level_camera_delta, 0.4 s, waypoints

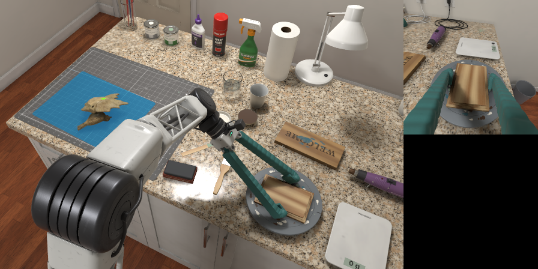R 286 985 536, 71 61 -35, -44 0 -90, 114. Camera 1951, 1 78 62, 100 -2 0

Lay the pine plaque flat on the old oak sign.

R504494505500500500482
